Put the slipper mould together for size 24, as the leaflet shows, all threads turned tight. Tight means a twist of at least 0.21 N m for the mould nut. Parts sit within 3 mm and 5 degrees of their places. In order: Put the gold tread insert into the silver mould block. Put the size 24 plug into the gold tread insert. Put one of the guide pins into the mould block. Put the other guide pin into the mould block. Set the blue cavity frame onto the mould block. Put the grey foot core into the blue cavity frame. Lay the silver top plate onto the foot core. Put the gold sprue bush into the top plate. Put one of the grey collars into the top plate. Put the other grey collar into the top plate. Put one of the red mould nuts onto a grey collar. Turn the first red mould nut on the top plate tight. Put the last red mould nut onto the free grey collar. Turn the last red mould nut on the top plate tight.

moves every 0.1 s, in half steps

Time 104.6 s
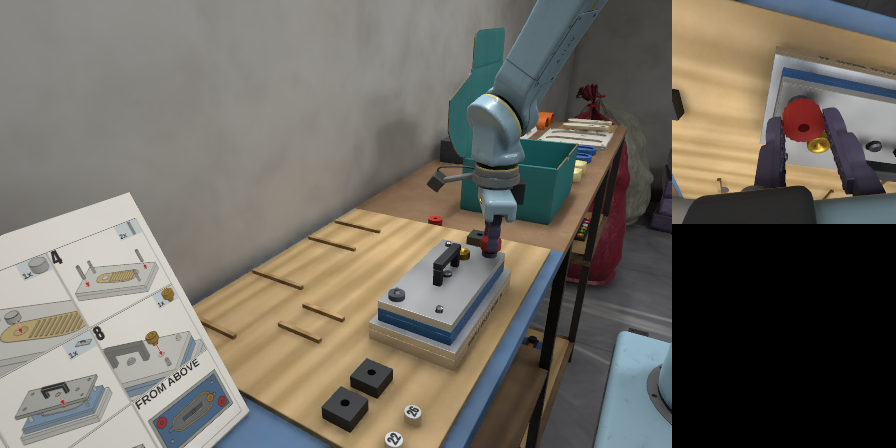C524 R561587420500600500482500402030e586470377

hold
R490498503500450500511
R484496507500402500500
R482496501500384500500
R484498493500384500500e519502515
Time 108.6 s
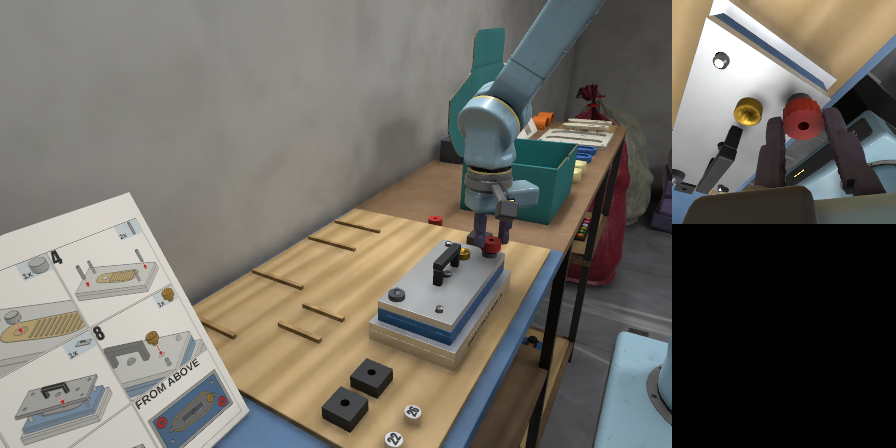C524 R557586415500600500600500509030e594470381

R501500516500616500500
R503500514500614498500
R507500512500614498500
R509500511500616500500
R511500509500616500500
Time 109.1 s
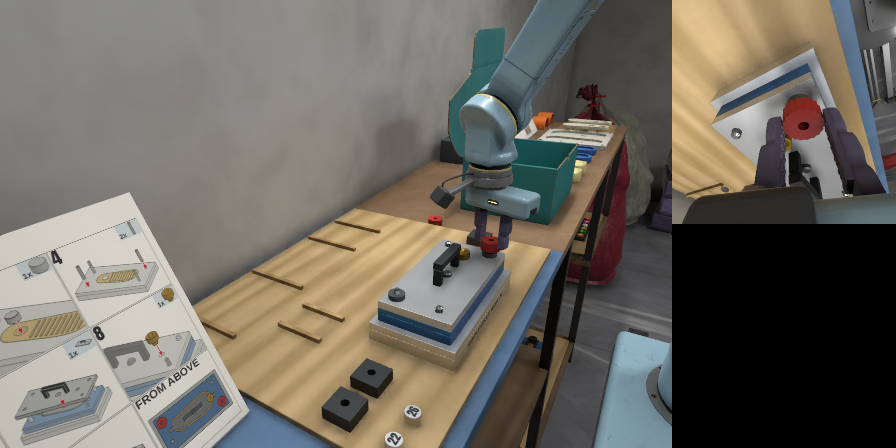C524 R558586419500600500564500423030e589470379

R514500507500616500500
R514500503500614500500e493500492
R512500501498594500500
R506500500498548500500
R502500500500514500500
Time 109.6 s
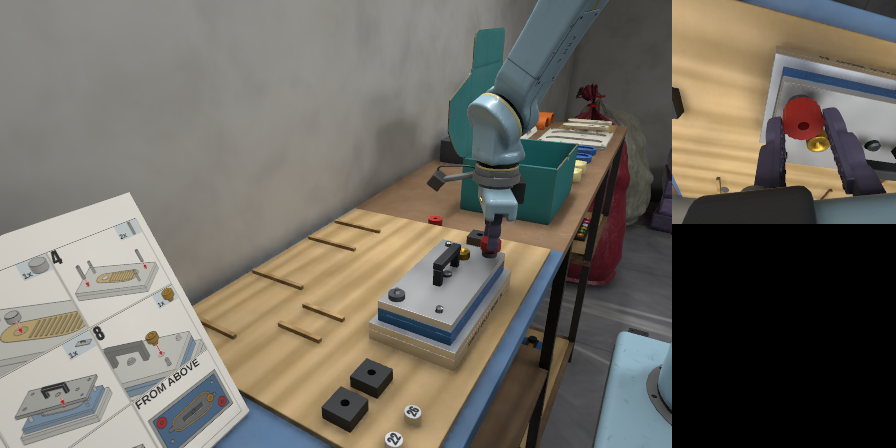C524 R561586420500600500482500402030e587470377

hold
hold
R492500503500450500511
R484500505500402500500
R482500503500386500500
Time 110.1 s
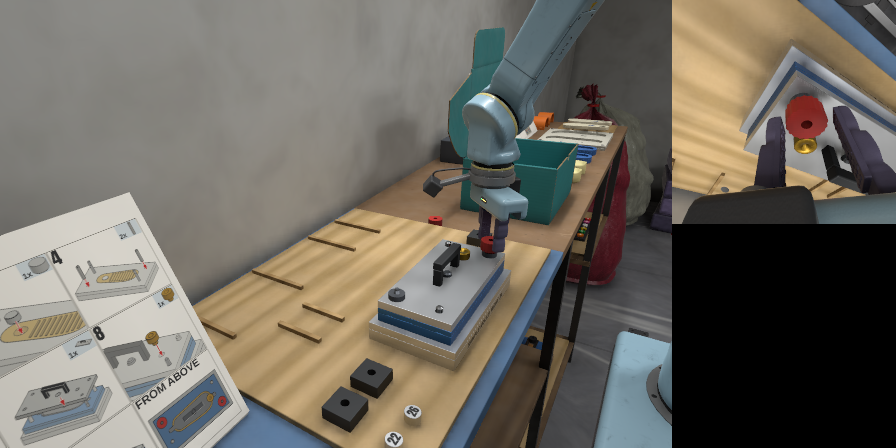C524 R559586420500600500527500404041e587470378

R482502495500384500500
R485500489500382500500
R487500485500382500500e517500511
R493500482500386500500e521500511
R495500482500384500500
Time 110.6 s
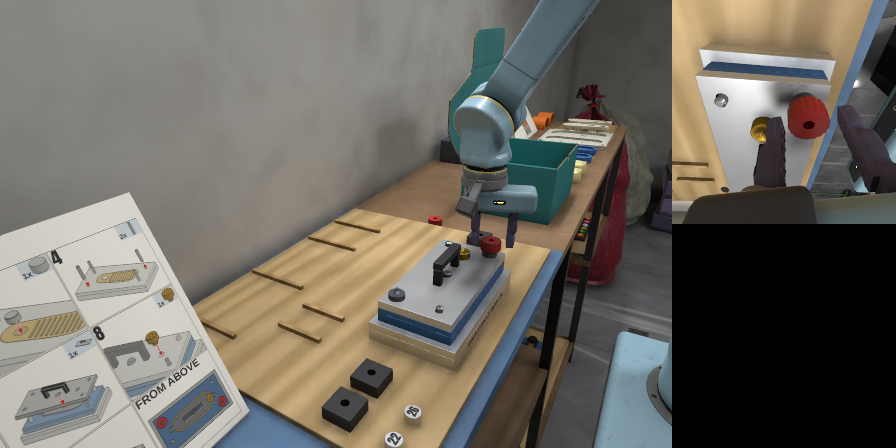C524 R556587417500600500598500480041e591471381

R499500482500384500500
R503500480500384500500
R507500482500384500500
R511500485500384500500
R515500487500386500500
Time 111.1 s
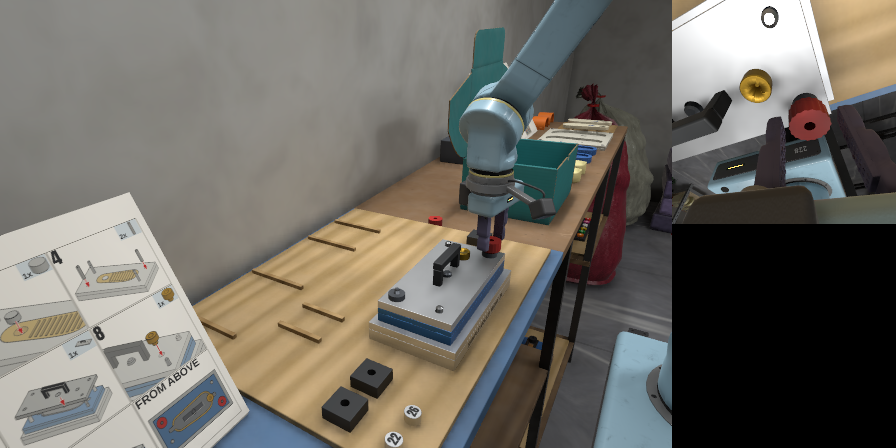C524 R557586412500600500563500578041e596470382

R517500489500390500500e529500510
R516500495500390500500
R518500499498390500500
R518500501498390500500
R518500505500390500500
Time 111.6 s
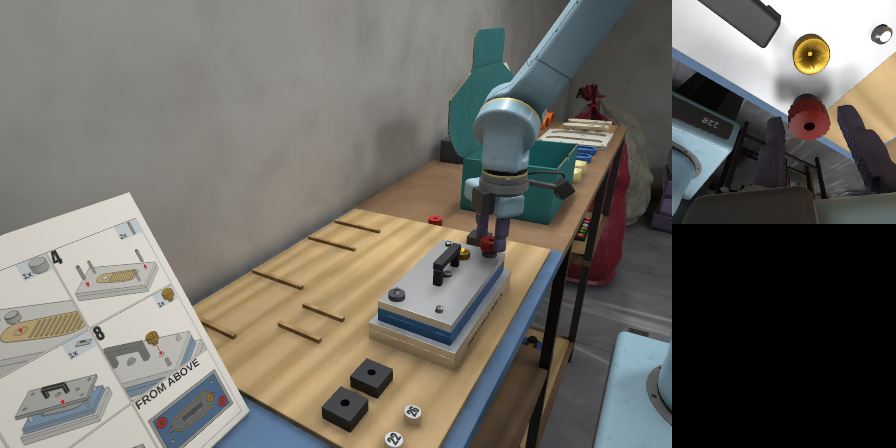C524 R562586411500600500465500594041e604471385

R517500509500390500500
R515502513500390500500
R509502517498388500500e540516535
R503500518498386500494e541520541
R499500514500416502500e530516532
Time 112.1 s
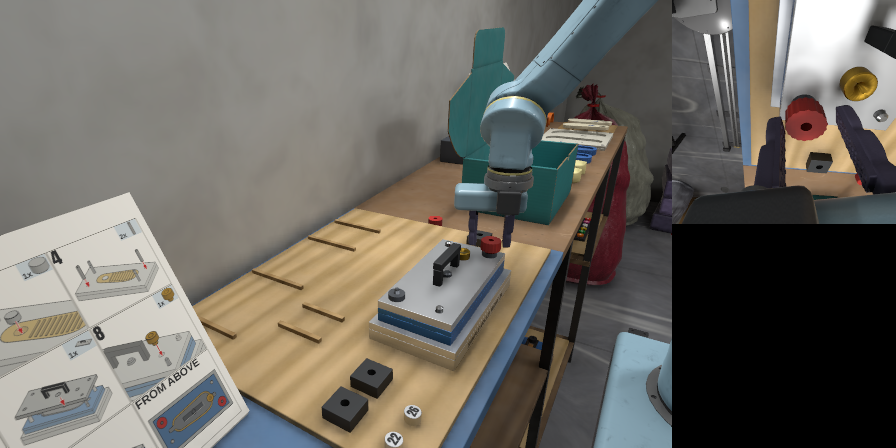C524 R564587415500600500402500518036e613474392

R498500506500462502486
R496500498500520500500
R497500492500574500500
R493500488500604500491
R491500487500610500500
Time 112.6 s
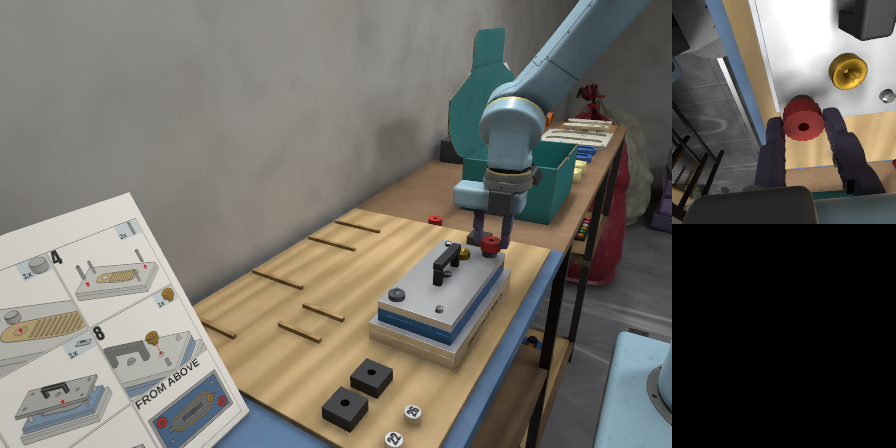C524 R563587413500600500421500561030e610473390

R489500491500610500500
R486500493500612500500
R486500495500610500500
R486500497500610500500
R486500501500610500500
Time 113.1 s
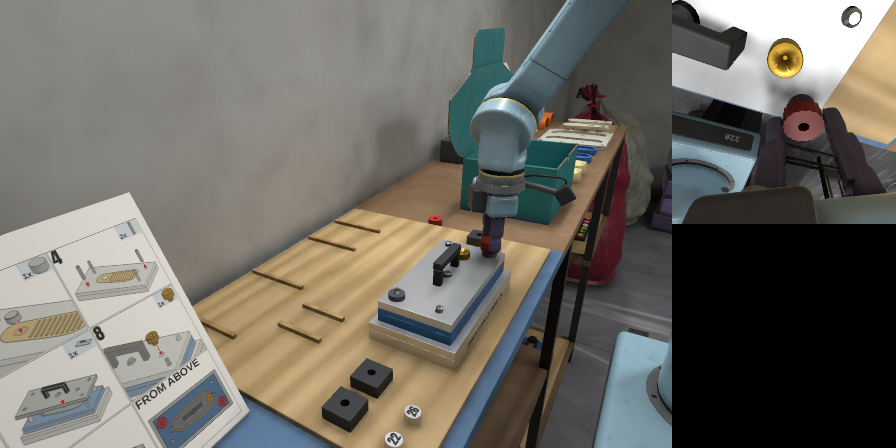C524 R560587412500600500513500599030e601470384

R486500503500612500500
R488500507500616500500e478500495
R487500509500618500500e480502497
R491500511500616500500
R493500514500616500500
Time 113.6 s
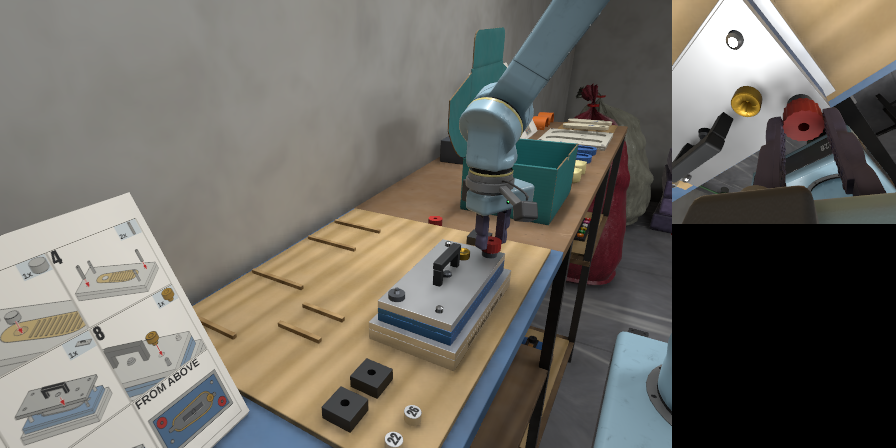C524 R557587414500600500589500545030e595470382

R497500514500616500500
R499500514500616500500
R503500514498616500500
R505500512498616500500
R509500511500618500500
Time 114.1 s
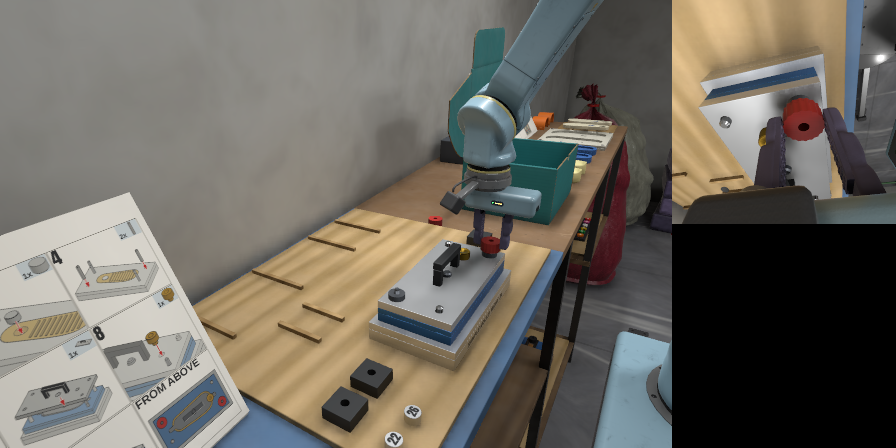C524 R558587418500600500574500433030e590471380

R511500509500616500500
R512500507500614500500
R514500503500614500500e493498492
R512500501498600500500e494498494
R506500500498558500500e496500494
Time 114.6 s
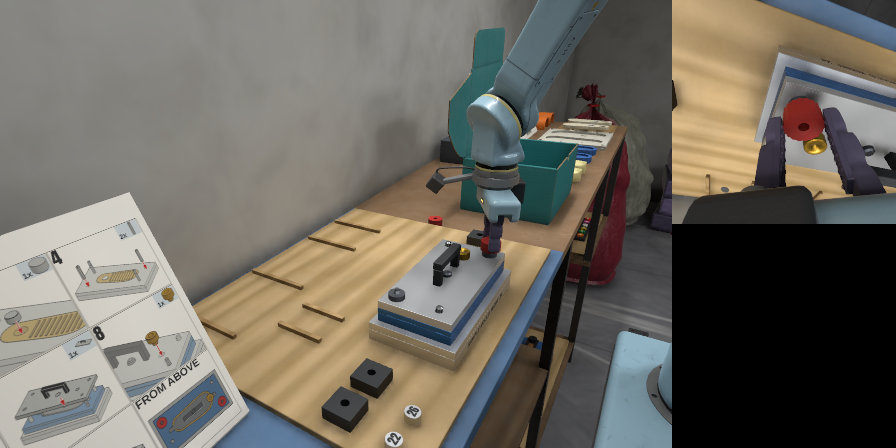C524 R561587420500600500485500401030e587470377

R500500500500520500500
hold
R498500500
R496500502500484500511
R490500505500440500500
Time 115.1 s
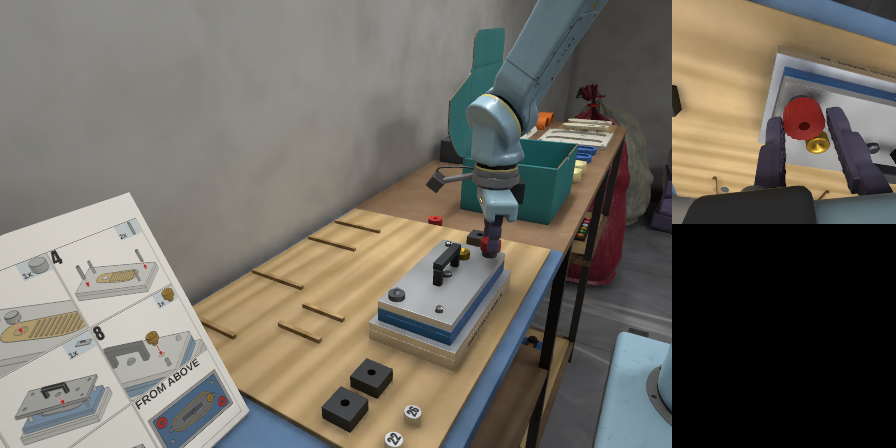C524 R561587420500600500486500401033e586470377

R484500505500400500500
R482500499500386500500
R482500493500384500500
R487500487500384500500e517500515
R489500485500382500500
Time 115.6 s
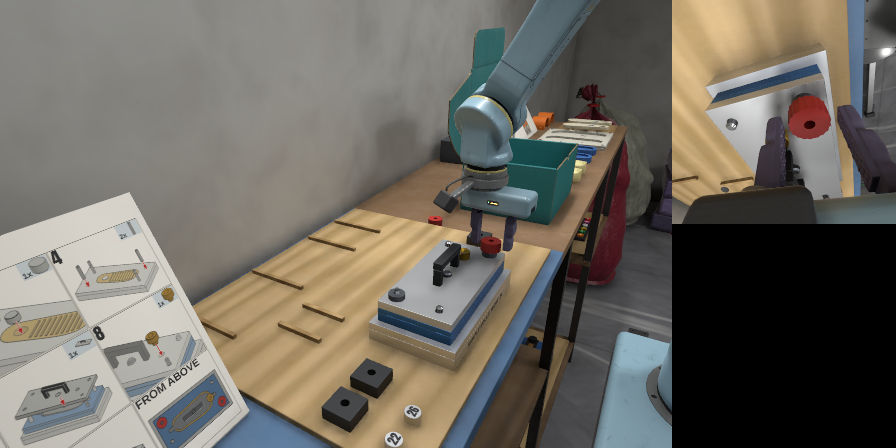C524 R556587418500600500583500445041e589471380

R493500484500384500500
R495500480500382500500
R501500480500384500500
R505500480500384500500
R509500483500382500500
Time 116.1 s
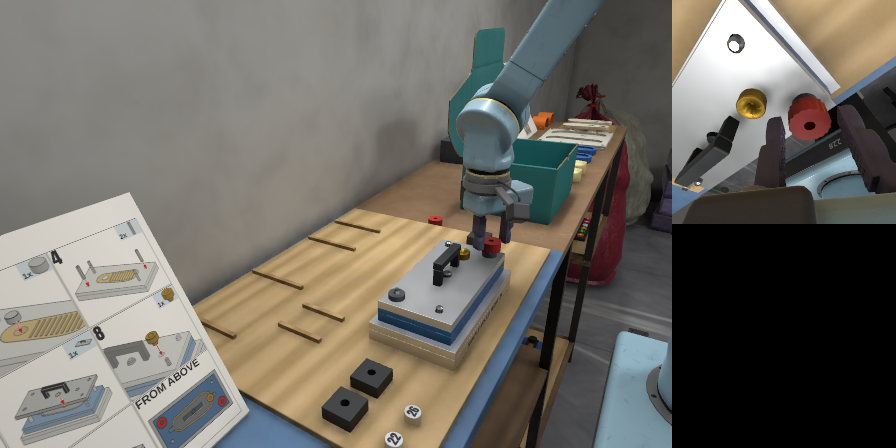C524 R556587414500600500592500539041e594470382

R513500485500384500500e528500508
R515500489500388500500e529500510
R517500491500388500500
R516500495500388500500
R518500499500390500500
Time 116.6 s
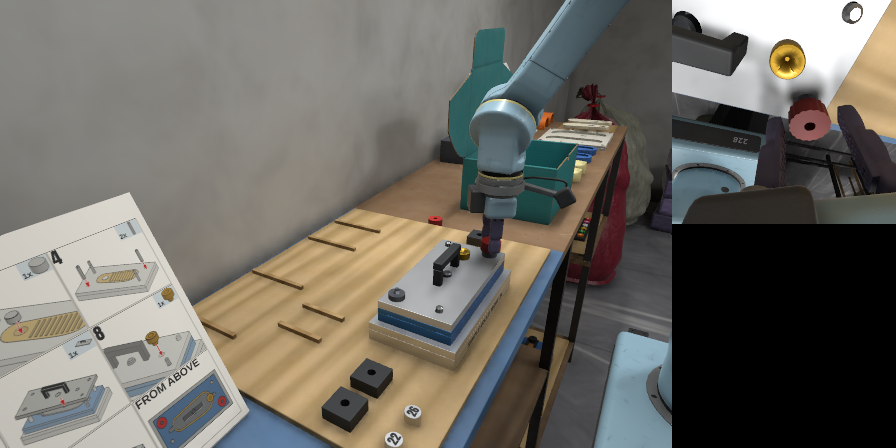C524 R560587411500600500499500600041e601470384

R518500503500390500500
R518500507500390500500
R515500511498388500500e538510529
R513500513498390500500e540514533
R509500517500390500500e538516535
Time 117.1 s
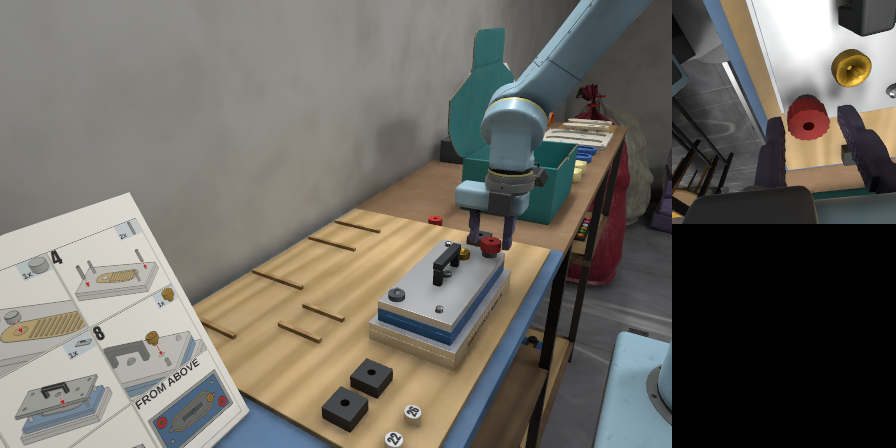C524 R564587413500600500413500550041e610472389

R501500518500390500494
R497500514500422500500
R498500506500468500489
R496500496500526500500
R495500490500578500500
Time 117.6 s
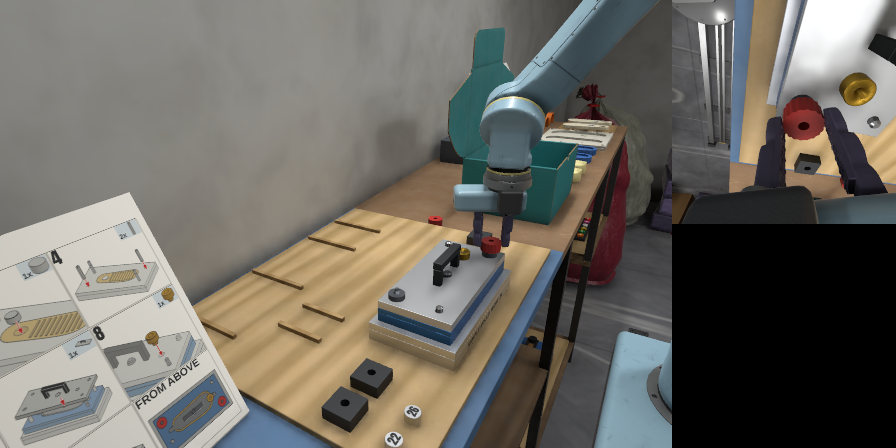C524 R564587415500600500403500523031e614475394

R493500488500606500500
R491500487500614500491
R487500489502614500500
R485500491502612500500
R484500495500612502500
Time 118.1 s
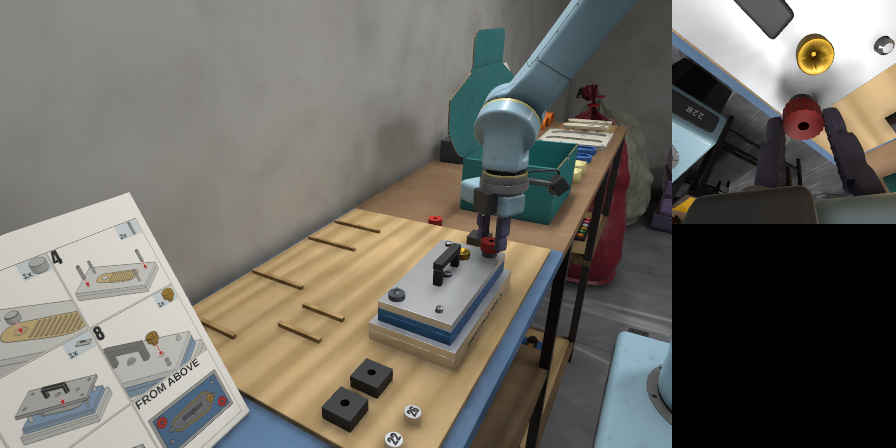C524 R561587412501600500471500596030e604471386

R484500497500612502500
R484500501502614500500
R484500503502614500500
R486500507500612500500e478500495
R487500509500614500500e480502497
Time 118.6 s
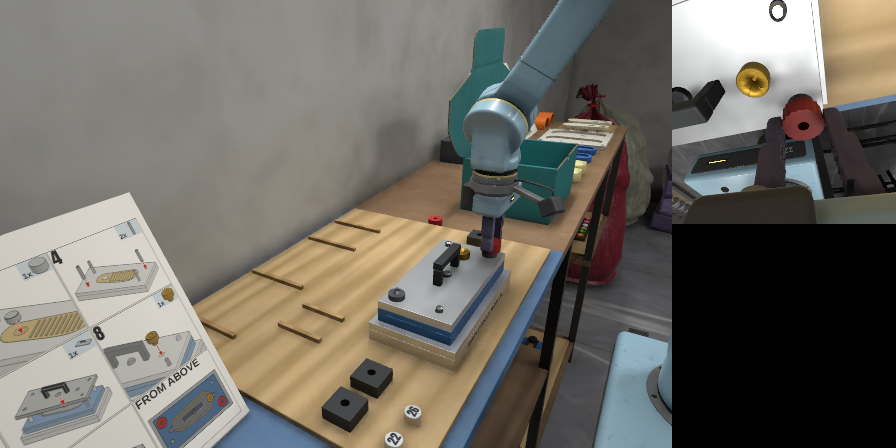C524 R558587413500600500568500573030e597470383

R489500513500616500500e478502495
R491500513500618500500e478502493
R495500516500618500500
R499500516500620500500
R501500516500616500500
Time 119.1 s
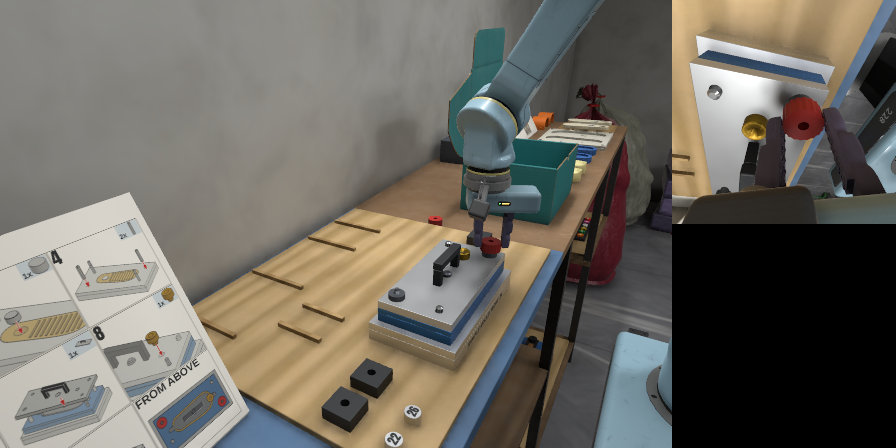C524 R557587416500600500598500483030e592471381

R505500514500616500500
R509500513500618500500
R511500511500618498500
R514500507500616498500
R514500503498616500500
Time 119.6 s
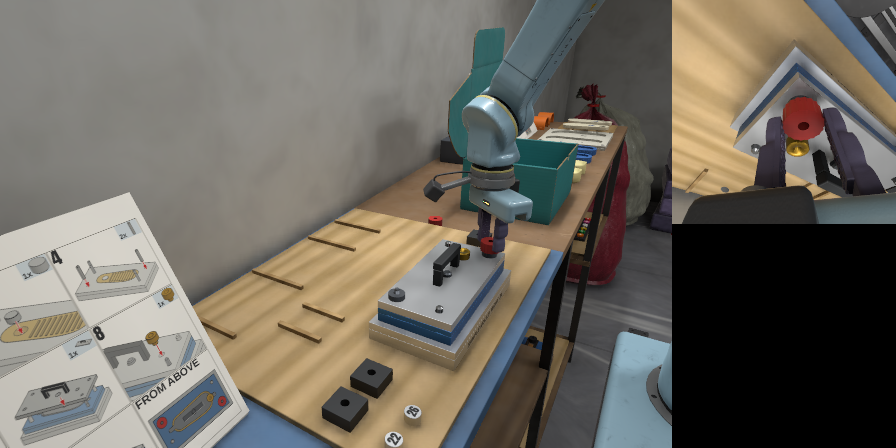C524 R560587419500600500519500402030e587471378

R512500501498602500500
R508500501500558500500e498500498
R502500500500518500500
hold
hold
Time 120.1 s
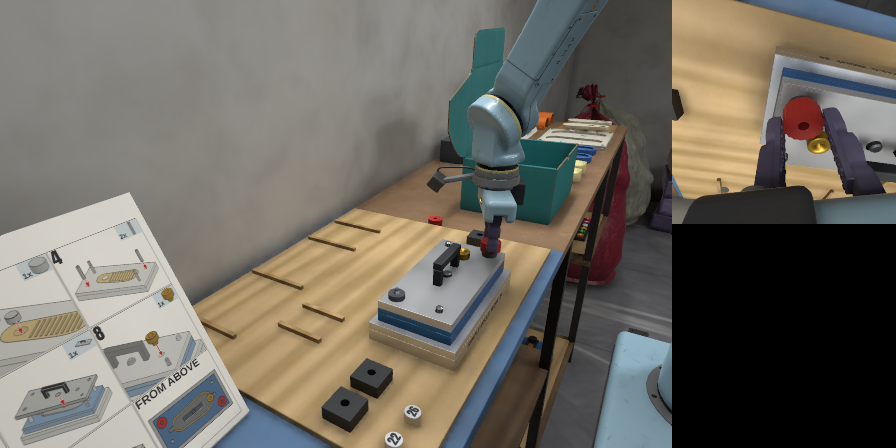C524 R561587420500600500482500402030e586470377

R492500503500454500511
R486500505500410500500
R484500503500394500500
R484500495500392500500
R485500489500390500500
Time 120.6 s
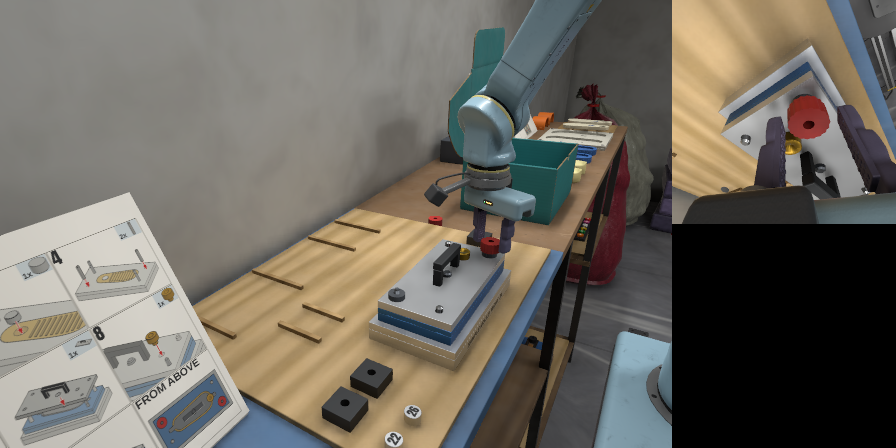C524 R557587419500600500561500421041e588471379

R487500487500390500500
R491500485500392500500e517500511
R495500484500394500500e519500511
R499500482500392500500e520500507
R499500482500390500500
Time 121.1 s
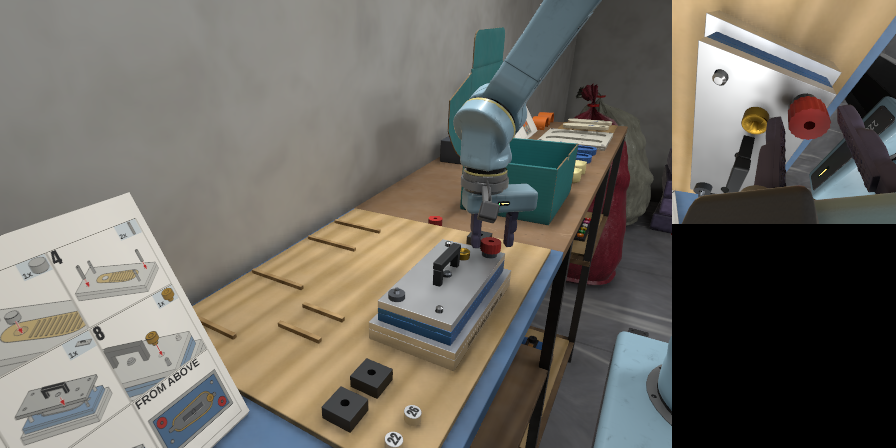C524 R555587416500600500600500500041e592471382

R505500482500392500500
R509500485500392500500
R511500487500392500500
R513500489500392500500
R517500491500392500500e527500510
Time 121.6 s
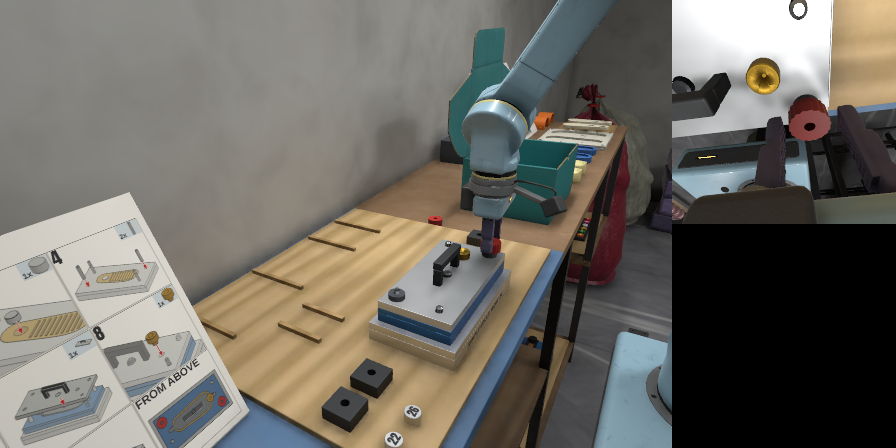C524 R558587411500600500543500590041e597470383

R518500493500394500500e531500512
R518500499500392500500
R518500501500392500500
R518500505500392500500
R515500509498392500500
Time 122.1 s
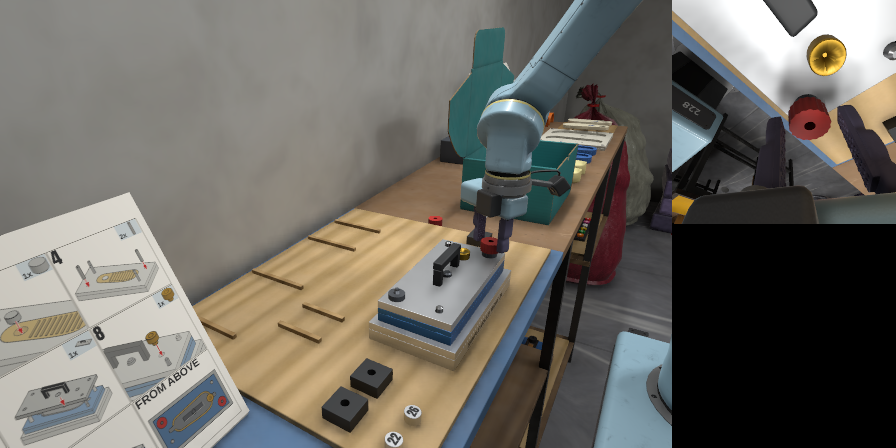C524 R563587411500600500446500584041e605471386

R513502513498392500500
R511502515500392500500e538514533
R505500516500390500500
R499498518498400500494
R495500512498438500500
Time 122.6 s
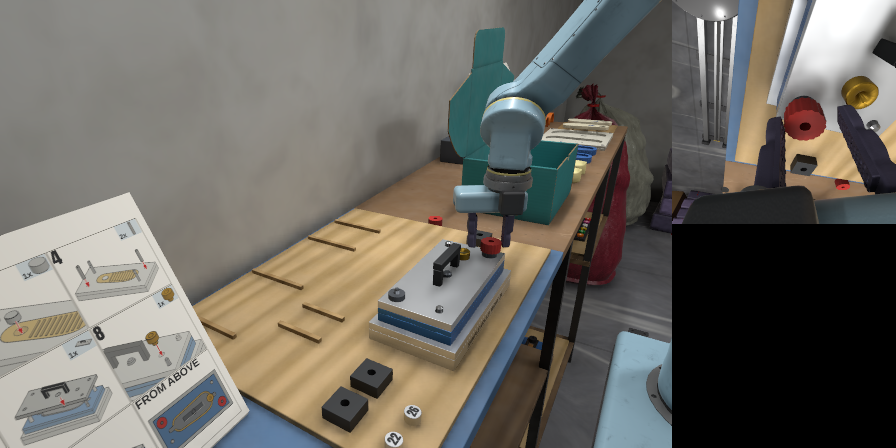C524 R564587415500600500401500511041e615475395

R496500502500486500485
R496500494500542500500
R495500488500586502500
R493500486502604500500
R491500487502610500491
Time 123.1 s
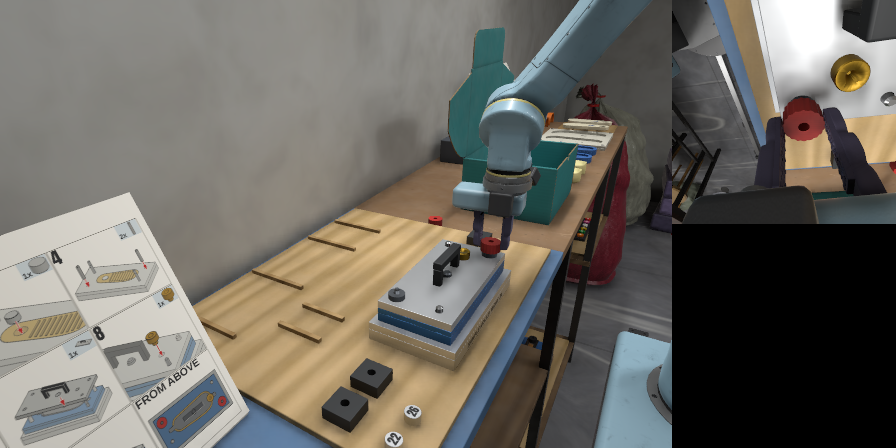C524 R563587414501600500419500559030e610473391

R489500489500610500500
R487500491500612500500
R484500495500610500500
R484500497500608500500
R484500501502610500500e477498488
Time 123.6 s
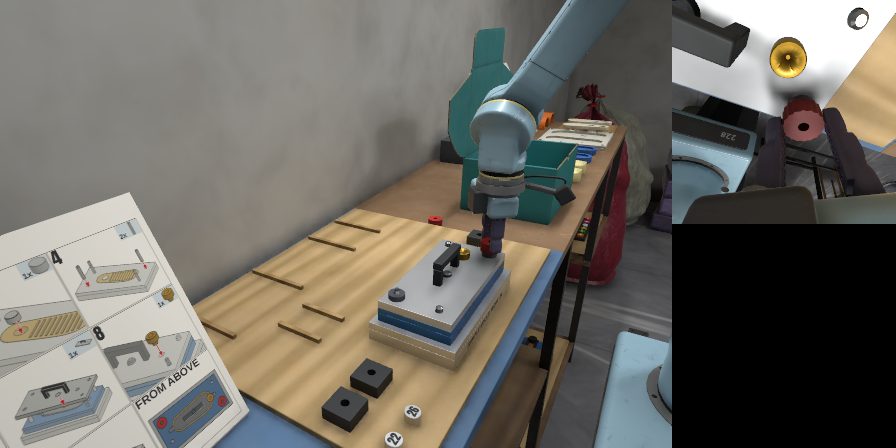C524 R560587412500600500498500600030e601471385

R484500503502610500500
R486500505500610500500
R488500507500608500500
R489500511500608500500
R491500511500608500500
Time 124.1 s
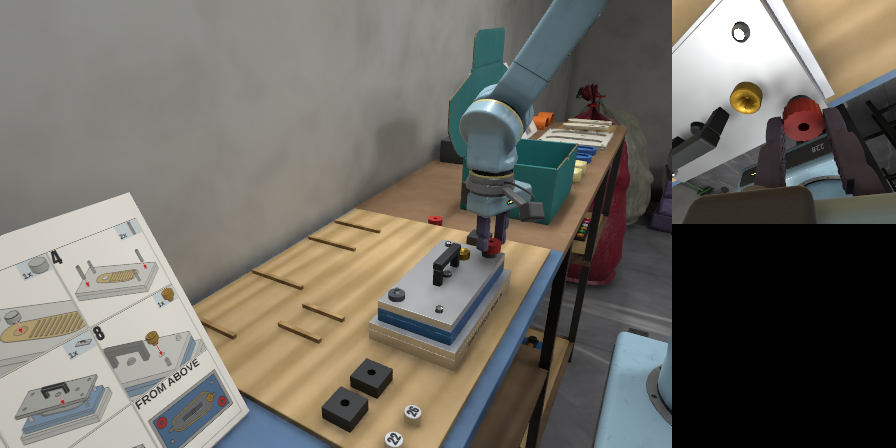C524 R557587414500600499589500545030e595471383

R495500514500608500500
R497500514500608500500
R501500514500610500500
R503500514500610500500
R505500512500608498500
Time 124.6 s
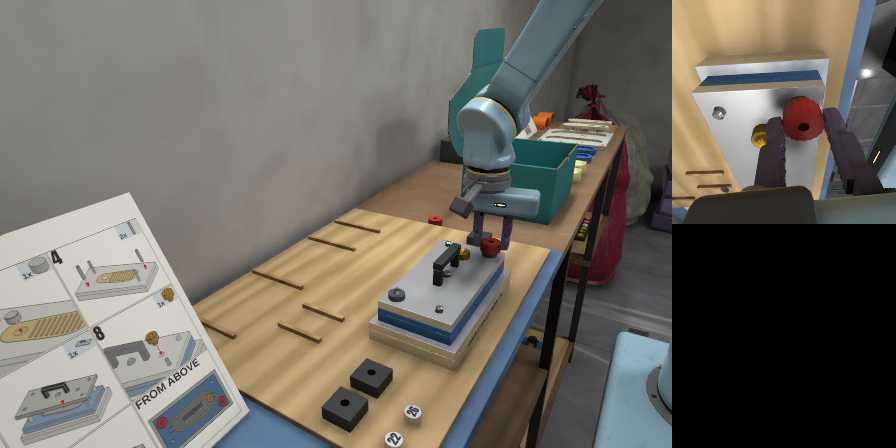C524 R557587418500600500585500447030e590471380

R507500510500608498500
R509500509500608500500e492500493
R512500507500608500500
R514500503500608500500
R512500501500600500500
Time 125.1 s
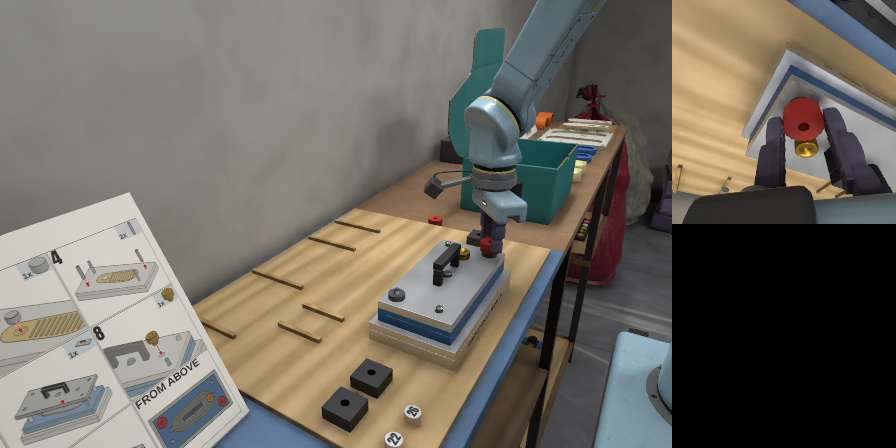C524 R560587420500600500501500400030e587471378

R508500501498564500500
hold
hold
R500500500500500500500
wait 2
R492500503500452500511
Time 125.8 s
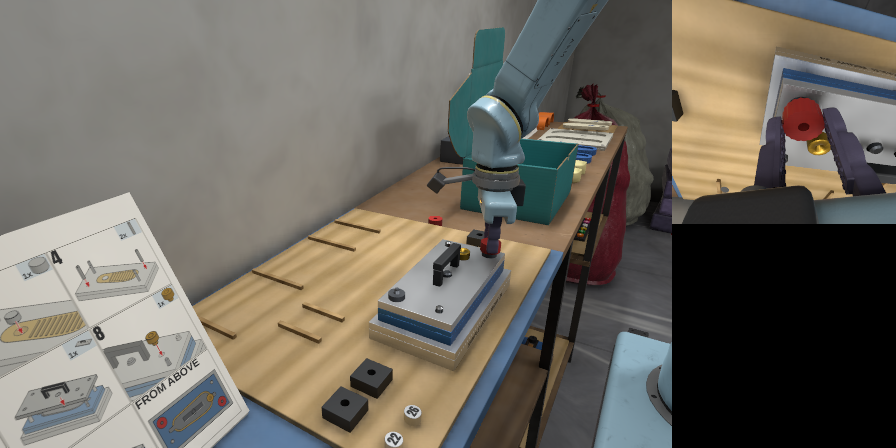C524 R561587420500600500486500401030e586471377

R484500507500402500500
R482500501500384500500
R482500493500384500500
R485500487500384500500e517500515
R489500485500384500500
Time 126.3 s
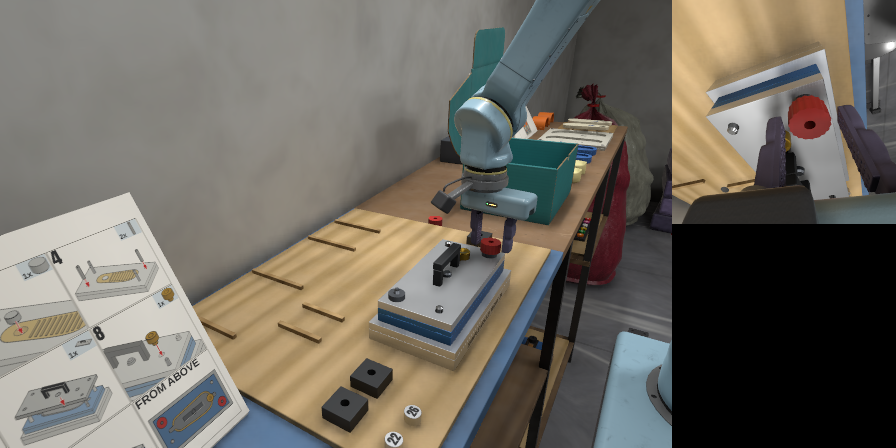C524 R556587419500600500581500441041e589471381

R493500484500384500500
R495500482500384500500
R499500482500384500500
R503500482500384500500
R507500480500384500500
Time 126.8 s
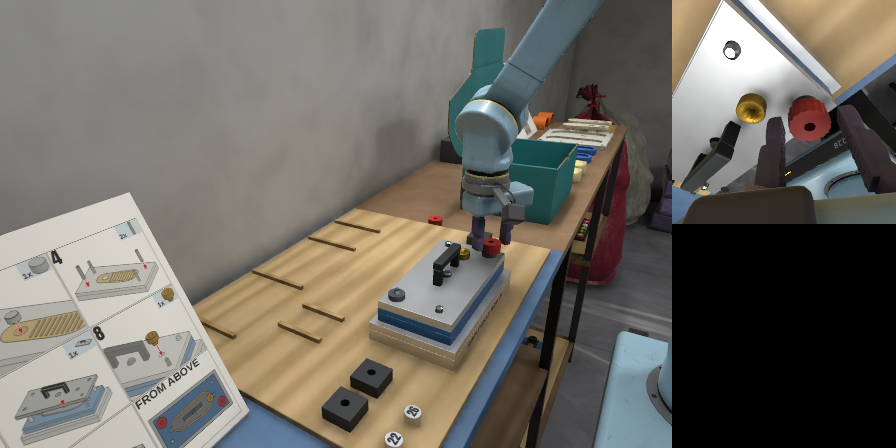C524 R556587414500600500594500534041e593471382

R511500483500384500500e528498508
R515500487500384500500e531500510
R519500491500384500500
R518500495500386500500
R518500499500388500500
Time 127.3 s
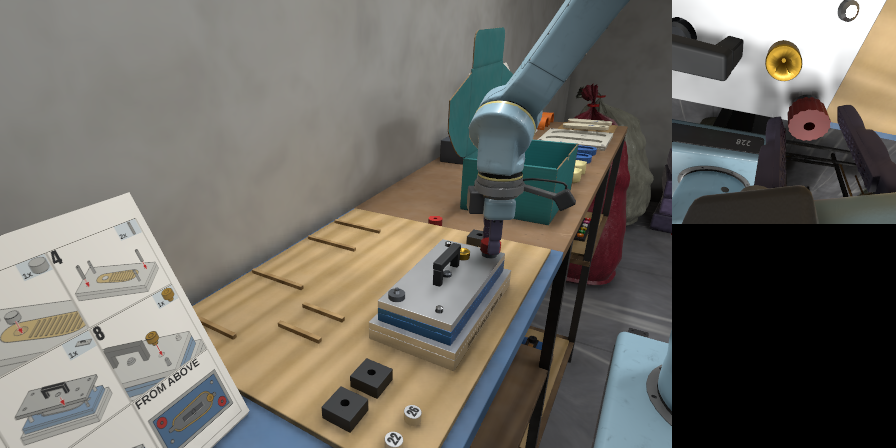C524 R559587411500600500514500599041e601471384

R518500503498390500500
R518500505500390500500
R515500509500390500500e537508524
R513500513500388500500
R511500517498390500500
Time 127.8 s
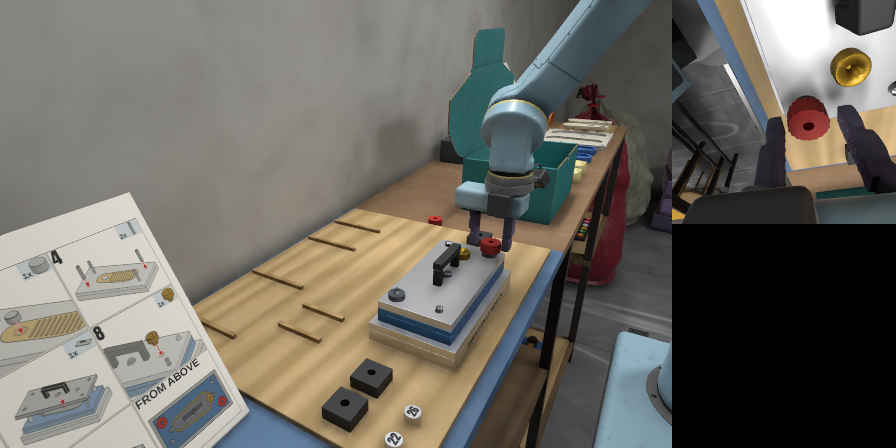C524 R564587413500600500422500562041e610472390

R507500516498390500500
R503500518500390500500
R501500518500390500500
R495500516498390500500
R489502515498390500500e533532548
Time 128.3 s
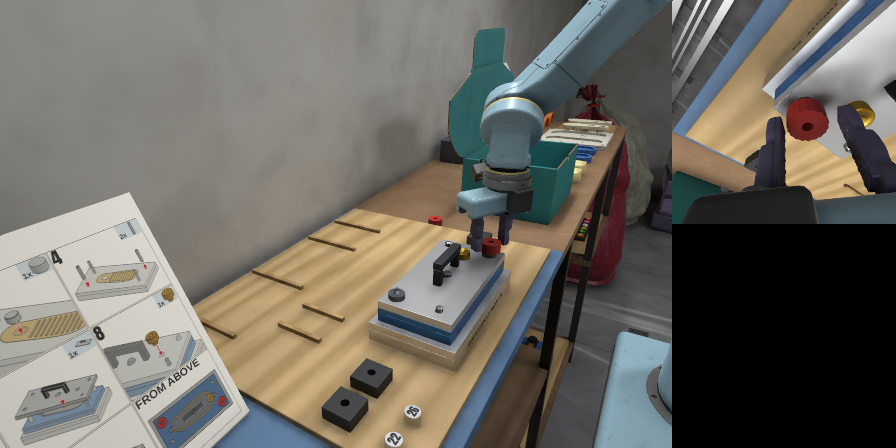C524 R564587418500600500411500455041e619478399

R487500511500410500494
R492500503500452500500
R498500496500508500487
R503500492500562500500
R505500486500596500500
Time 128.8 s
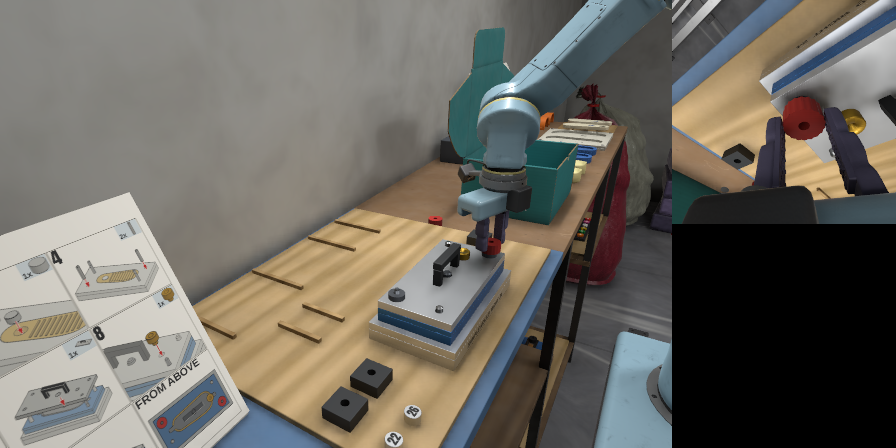C524 R563587418500600500416500445031e620480402

R503500484500606500500
R501500484500608500500
R497500484500606500490
R495500486500606500500
R493502486502608500500e468486472
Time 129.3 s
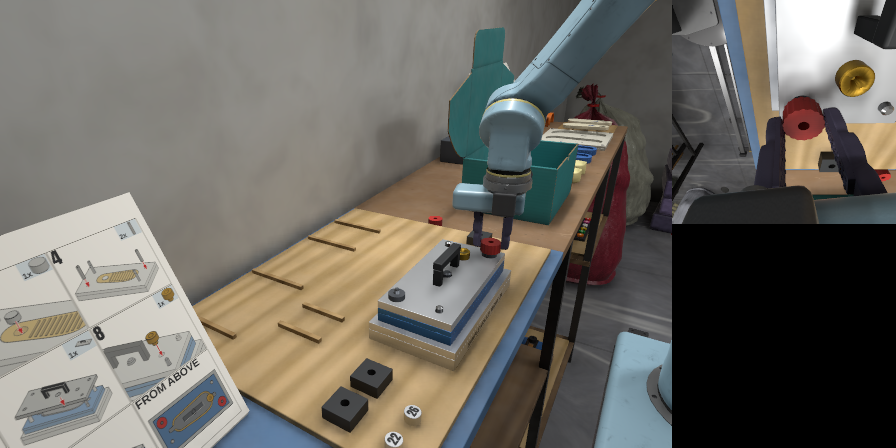C524 R564587414500600500413500549031e612474393

R489502487502608500500
R487500489500606500500
R484500493500606500500
R484500495500608500500
R484500499500608502500
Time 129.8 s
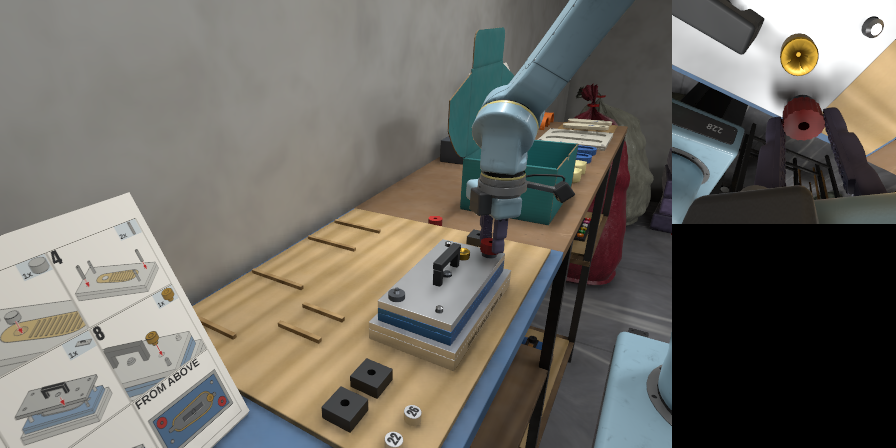C524 R561587412501600500483500599031e603471386

R484500501502608502500
R484500505502608500500
R486500507500608500500
R487500509500608500500
R489500513500608500500
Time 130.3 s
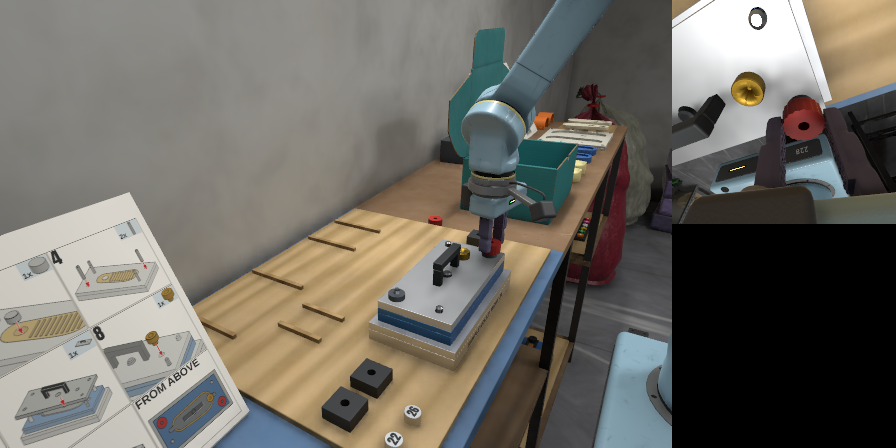C524 R557588413500600500580500560031e596471383

R491500513500610500500
R495500516500610500500e484502497
R497500514500596500500e488502499
R499500512500572500500
R501500510500554500500
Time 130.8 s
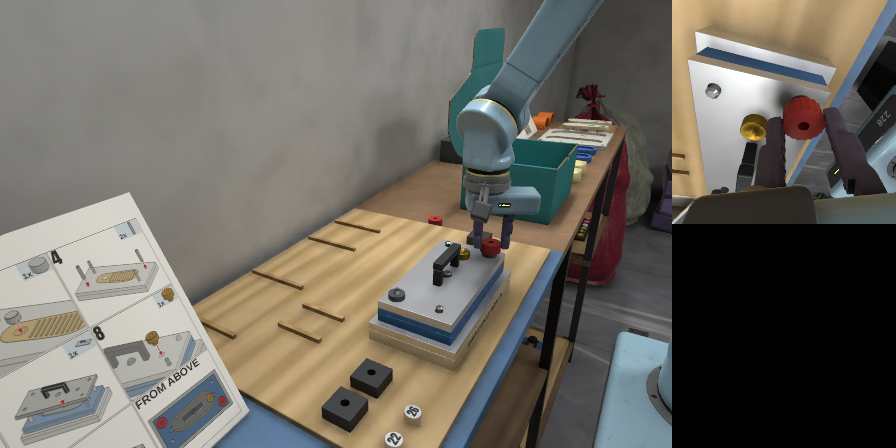C524 R556588416500600499598500481031e592471382

R501500508500548500500
R501500508502548498500
R503500508502548498500
R504500506500548500500
R504500504500548502500
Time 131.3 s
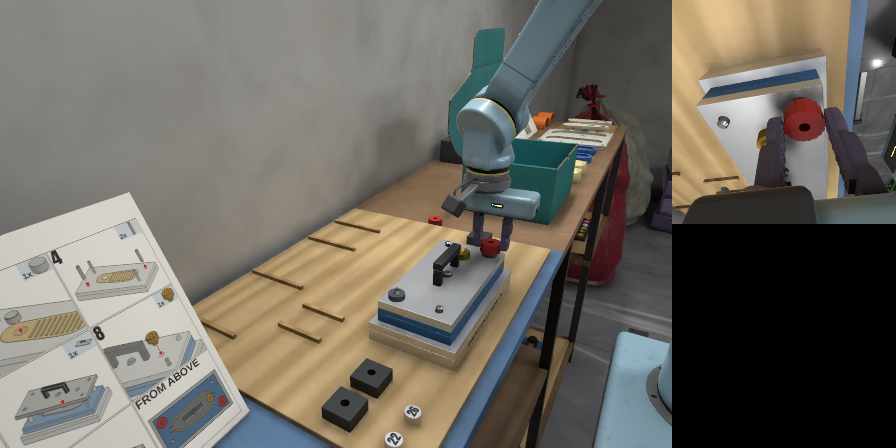C524 R557588418500600500584500445031e589471381

R504500504500546500500
R504500504500546500500
R504500504500540500500
R502500502500522500500
hold
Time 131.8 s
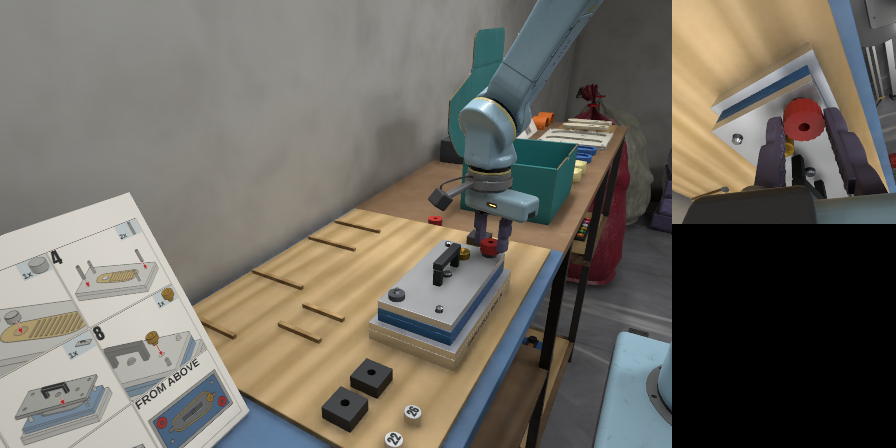C524 R558588419500600500560500420031e588471380

hold
R500500500500510500500
R502500502500520500500
R502500502500526500500
R502500502500524500500
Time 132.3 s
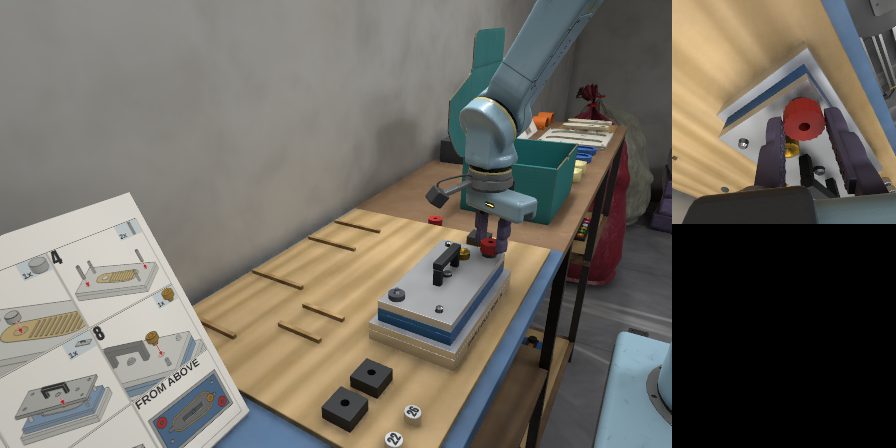C524 R558588419500600500550500414031e588471379

R502500500500514500500
hold
hold
R502500500500514500500
R504500502500528500500
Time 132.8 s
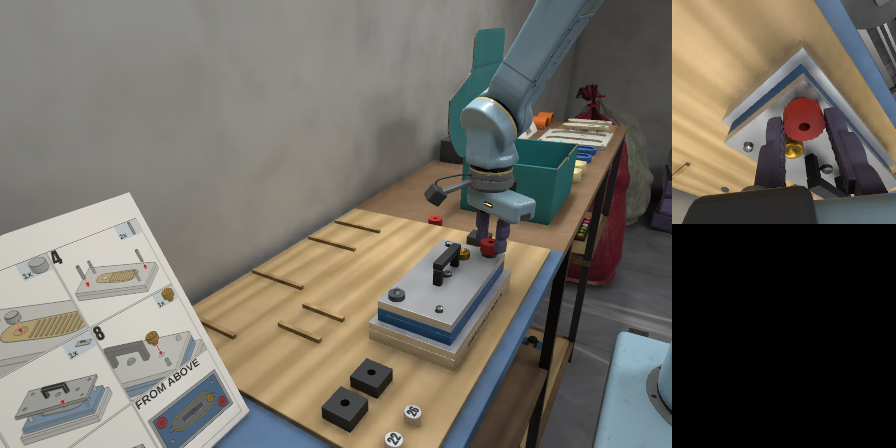C524 R559588419500600500539500408031e587471379

R504500500500534500500
R504500500500530500500
R502500500500518500500
hold
hold
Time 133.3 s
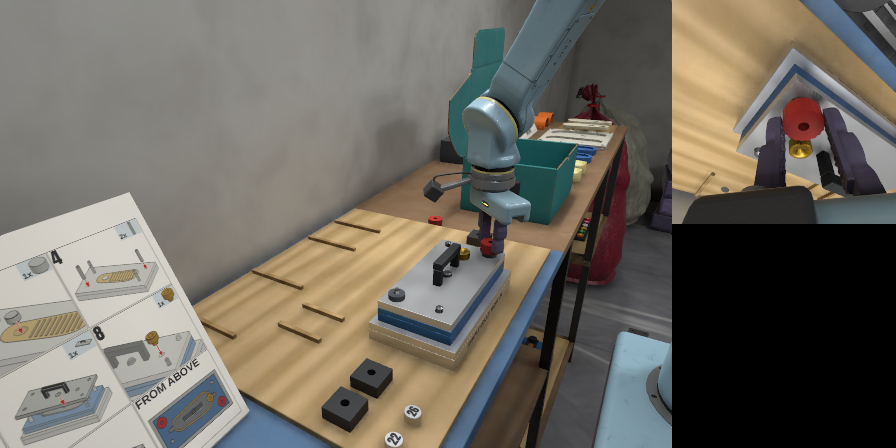C524 R559588419500600500523500403030e587471378

R500500500500502500512
hold
hold
hold
hold
R500498502
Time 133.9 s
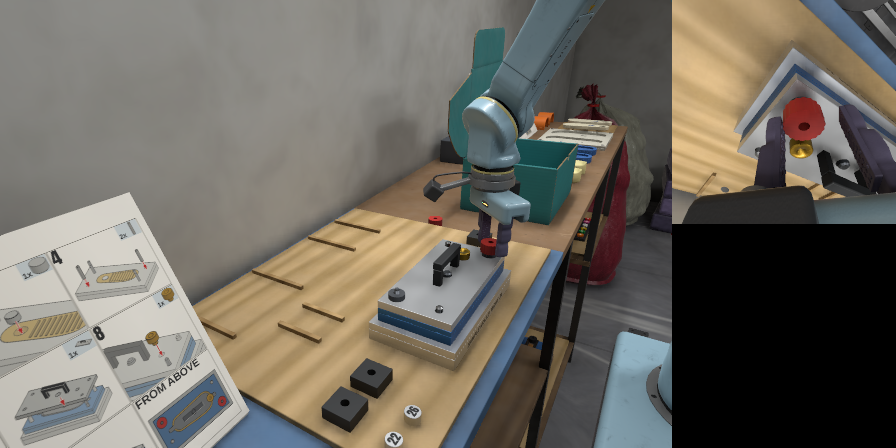C524 R559588420500600500523500403042e587471378

R500494504
R500488504
R500482506
R497472518500494496500
R494468538501488492500
